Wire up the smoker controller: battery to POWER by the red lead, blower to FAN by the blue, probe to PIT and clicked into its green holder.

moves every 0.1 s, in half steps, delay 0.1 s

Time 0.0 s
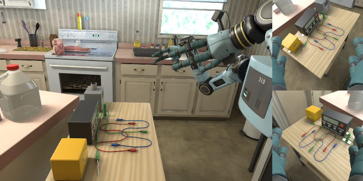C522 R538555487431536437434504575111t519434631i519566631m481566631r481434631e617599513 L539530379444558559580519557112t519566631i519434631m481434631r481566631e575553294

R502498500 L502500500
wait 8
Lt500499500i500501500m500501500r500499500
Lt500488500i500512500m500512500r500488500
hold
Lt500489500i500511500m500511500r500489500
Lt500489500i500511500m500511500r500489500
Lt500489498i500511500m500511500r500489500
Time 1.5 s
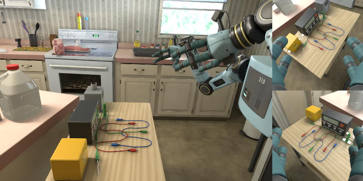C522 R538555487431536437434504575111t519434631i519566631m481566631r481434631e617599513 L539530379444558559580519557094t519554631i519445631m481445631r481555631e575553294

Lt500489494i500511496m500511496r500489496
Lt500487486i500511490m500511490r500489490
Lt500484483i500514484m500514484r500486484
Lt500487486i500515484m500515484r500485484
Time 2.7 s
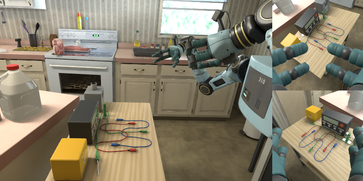C522 R538555487431536437434504575111t519434631i519566631m481566631r481434631e617599513 L539530379444558559580519557024t519519609i519480609m481480609r481520609e575553295

Lt500502501i500500501m500500501r500500501 B506491491
B512480482
R499504508 B518469473
L499500516t500501501 B523461465
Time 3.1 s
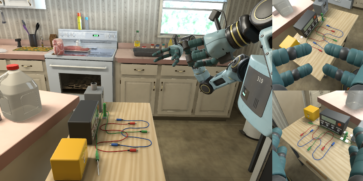C522 R539554492429536439436503577111t519434631i519566631m481566631r481434631e618599518 L537530384445557561581519555018t519517608i519484608m481484608r481516608e571553301

B527454459
B530448454
B531444451
B531443449
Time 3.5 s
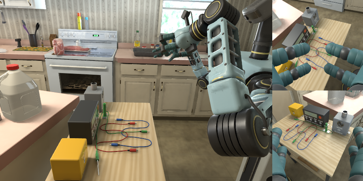C522 R542555526423536448445504584111t519434631i519566631m481566631r481434631e624599541 L527530420453558566587519545020t519518609i519482609m481482609r481518609e551553331

B531444450
B530447453
B527453458
B523460464
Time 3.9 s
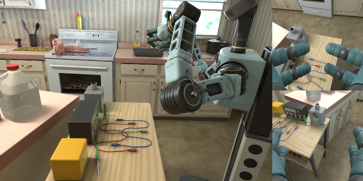C522 R552555567416535460459504591111t519434631i519566631m481566631r481434631e636599569 L522530464463558572593519532020t519518609i519482609m481482609r481518609e532553372

B519468471
B513478479
B507488489
hold
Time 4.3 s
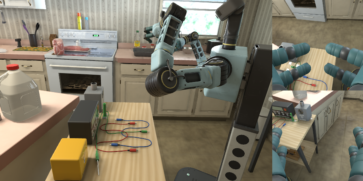C522 R561555590412535468467504594111t519434631i519566631m481566631r481434631e645599584 L522530491470558575595520523021t519518609i519482609m481482609r481518609e523553397

hold
hold
hold
hold
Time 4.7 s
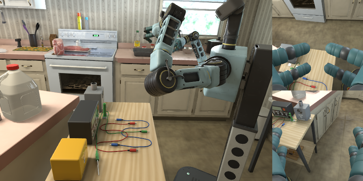C522 R562554590412536468467504594111t519434631i519566631m481566631r481434631e645599585 L522530490470558576595519523021t519518609i519482609m481482609r481518609e523553399

hold
hold
hold
hold
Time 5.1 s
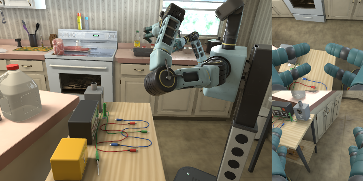C522 R562555591412536468467504594111t519434631i519566631m481566631r481434631e645599585 L522530491470558576595519522021t519518609i519482609m481482609r481518609e523553399

hold
hold
E502500
E517501
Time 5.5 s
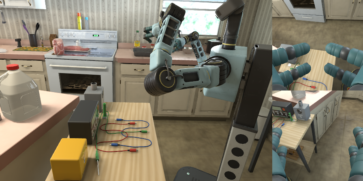C522 R562555591412536468467504594111t519434631i519566631m481566631r481434631e645599585 L522530491470558576595519522021t519518609i519482609m481482609r481518609e523553399

E545502
E579503
E610504
E629504
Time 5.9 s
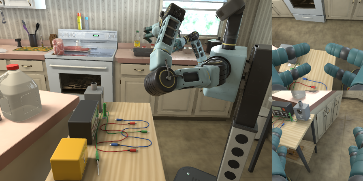C522 R562555591412536468467504594111t519434631i519566631m481566631r481434631e645599586 L522530491470558576595519522021t519518609i519482609m481482609r481518609e523553399

E634504
E623504
E599504
E563502
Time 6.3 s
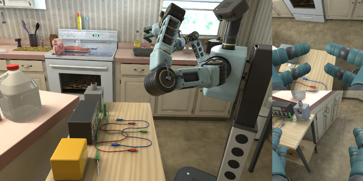C522 R562555591412536468467504594111t519434631i519566631m481566631r481434631e645599586 L522530491470558576595519522021t519518609i519482609m481482609r481518609e523553399

hold
hold
hold
hold
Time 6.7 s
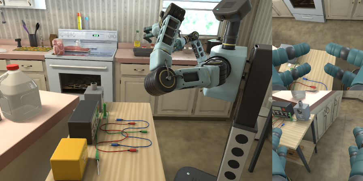C522 R562555591412536468467504594111t519434631i519566631m481566631r481434631e645599585 L522530491470558576595519522021t519518609i519482609m481482609r481518609e523553399

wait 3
L504500500501500498500
L510504502503500488500
L520510508507500473500e503504493
L531516513513498453500e509504482
L545520516516496433500e515502474
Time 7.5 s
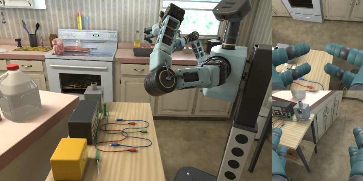C522 R562555591412536468467504594111t519434631i519566631m481566631r481434631e645599585 L523531492474559577597513523021t519518609i519482609m481482609r481518609e523554399

L555520518519492411500e519506469
L565514520520488387500e521510463
L568502519521480364500e528510457
L562486519518474341500e533502457
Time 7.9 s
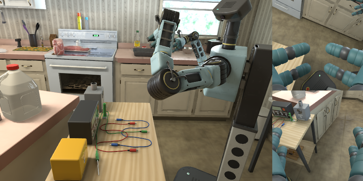C522 R562555591412536468467504594111t519434631i519566631m481566631r481434631e645599585 L533534496500556583589463526021t519518609i519482609m481482609r481518609e526554394

L545466516514468318500e537502452
L518446514510462297500e541498452
L477434510506458280500e545496449
L427432505504454262500
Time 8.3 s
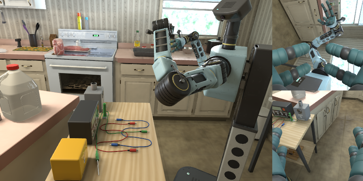C522 R562555591412536468467504594111t519434631i519566631m481566631r481434631e645599586 L542529499531530590506405530021t519518609i519482609m481482609r481518609e532555386

L374448496505452249500
L324480480511448241500
L286526458521442236500
L265582430533432239500
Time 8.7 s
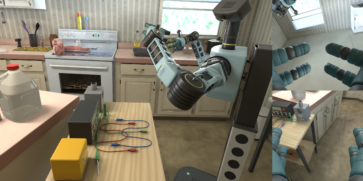C522 R562555591412536468467504594111t519434631i519566631m481566631r481434631e645599585 L523519499512487598401491511021t519518609i519482609m481482609r481518609e541552378

L271640395545420246500e555462471
L299690362553406260500e554460474
L348720332560392278500e551456480
L407736311560378300500e550452484
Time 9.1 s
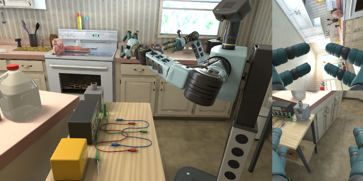C522 R562555591412536468467504594111t519434631i519566631m481566631r481434631e645599586 L482539483447498585490599496021t519518609i519482609m481482609r481518609e551545372

L465734300556368322500e542452491
L520716298546364346500e538454498
L562688307537364368500e535456499
L590654323525370391500e532460502
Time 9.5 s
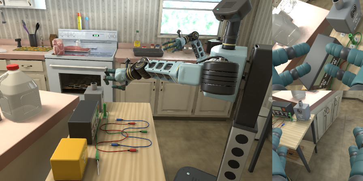C522 R562555591412536468467504594111t519434631i519566631m481566631r481434631e645599586 L470581449427554541567549556021t519518609i519482609m481482609r481518609e560537370

L602620345515380411500e526462504
L602586371506396427500
L590558401501416444500
L570536429499438461500
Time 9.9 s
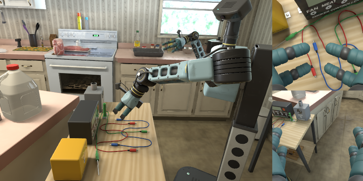C522 R562555591412536468467504594111t519434631i519566631m481566631r481434631e645599585 L486605420453588504525508597021t519518609i519482609m481482609r481518609e566530370

L546520456499460476500
hold
L509502493
hold
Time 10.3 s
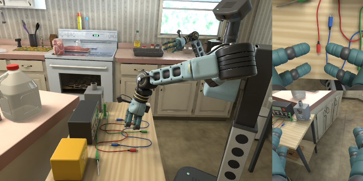C522 R562555591412536468467504594111t519434631i519566631m481566631r481434631e645599586 L496610410471595493497506600021t519518609i519482609m481482609r481518609e568527370

L503500499498500499500
hold
L503504499
L502524501501500498500
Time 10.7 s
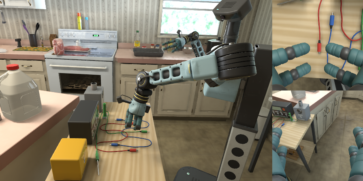C522 R562555591412536468467504594111t519434631i519566631m481566631r481434631e645599586 L496610410472596492496507600021t519518609i519482609m481482609r481518609e567527371

L501552503502500496500
L499584502502500494500
L497604501502500494500
L497600501503500493500
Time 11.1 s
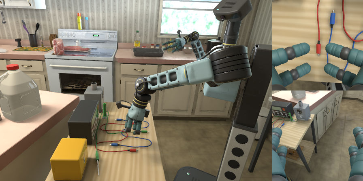C522 R562555591412536468467504594111t519434631i519566631m481566631r481434631e645599586 L496618410473596493496506600021t519518609i519482609m481482609r481518609e563530371

L497582501502500494500
L498550499502500496500
hold
hold
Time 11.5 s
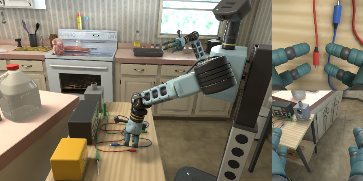C522 R561555591412536468468504594111t519434631i519566631m481566631r481434631e645599586 L495634410478597494497505600021t519518609i519482609m481482609r481518609e556538371

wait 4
L502498501
hold
L501498503
hold
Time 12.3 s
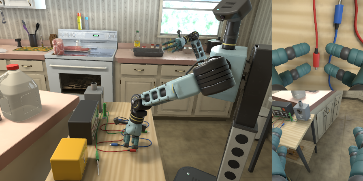C522 R562555591412536468467504594111t519434631i519566631m481566631r481434631e645599586 L495634410478597494496505600021t519518609i519482609m481482609r481518609e555538371

hold
hold
L498514495503500486500
L495528491508500471500
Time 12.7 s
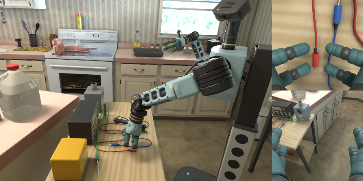C522 R562555591412536468467504594111t519434631i519566631m481566631r481434631e645599586 L495634410478597494496505600021t519518609i519482609m481482609r481518609e555538371

L495538491508500464500
L496538494509500467500
L499532497506500479500
L503526499
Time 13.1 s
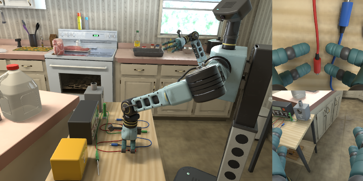C522 R561555591412536468467504594111t519434631i519566631m481566631r481434631e645599586 L494640409496600499497501600021t519518609i519482609m481482609r481518609e550545372

hold
hold
L503508499i500500501m500500501
Lr500500501
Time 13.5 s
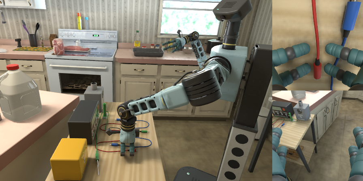C522 R562555591412536468467504594111t519434631i519566631m481566631r481434631e645599585 L494643409500600500497500600020t519518608i519482608m481482608r481518608e549548373

hold
Lt500496501i500504501m500504501r500496501
hold
Lt500496501i500504501m500504501r500496501
Lt500496501i500504501m500504501r500496501
Lt500496501i500504501m500504501r500496501
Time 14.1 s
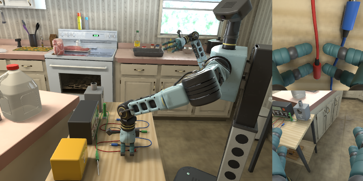C522 R562555591412536468467504594111t519434631i519566631m481566631r481434631e645599586 L494643409500600500497500600012t519514609i519486608m481486608r481514608e549548373

Lt500496501i500504501m500499501r500498501
Lt500495501i500504501r500501501
Lt500495500i500505500
Lt500495500i500505500
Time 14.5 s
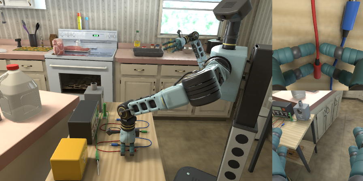C522 R562555591412536468467504594111t519434631i519566631m481566631r481434631e645599586 L494643409500600500497500600003t519509609i519490609m481487608r481512609e549548373

Lt500495501i500504501
Li500505501
Lt500500499i500501500m500501500r500499500
Lt500496496i500507495m500507496r500493496
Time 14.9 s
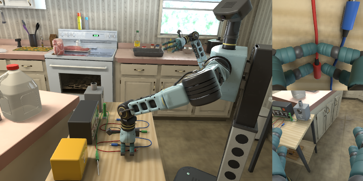C522 R562555591412535468467504594111t519434631i519566631m481566631r481434631e645599586 L494642409500600500497500600000t519505610i519492610m481486609r481513609e549548373

Lt500492493i500512490m500513491r500487491
Lt500490492i500515488m500515489r500485489
Li500515488
L503504499
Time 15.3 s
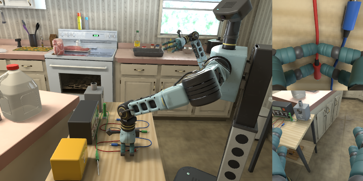C522 R562555591412536468467504594111t519434631i519566631m481566631r481434631e645599586 L494643409500600500497500600000t519505608i519493608m481488608r481511608e549548373

L503500499
L503492499
L503476499497500507500
L501462498495500517500
L501452498492500525500t500490492
